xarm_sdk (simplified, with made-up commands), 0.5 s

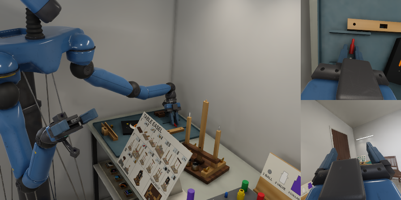R 527 -278 522, 80 -11 59, -14 -99 0, 94. L 350 743 22, 39 -31 -87, -62 -78 0, 23. Base. Camera 1115 -876 943, -46 79 -40, 85 52 3
right.set_servo_cartesian([527.3, -278.0, 522.3, 0.2, -53.9, 171.6])
right.set_gripper_position(850)
left.set_servo_cartesian([350.4, 742.7, 22.4, 179.9, -30.0, -38.3])
left.set_gripper_position(205)
base.move(0.0, 0.0, 0.0)

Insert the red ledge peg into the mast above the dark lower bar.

right.set_servo_cartesian([527.5, -278.2, 522.1, 0.2, -53.9, 171.6])
left.set_servo_cartesian([350.7, 742.6, 22.0, 179.9, -30.0, -38.3])
left.set_gripper_position(0)
base.move(-0.1, 0.1, 0.0)
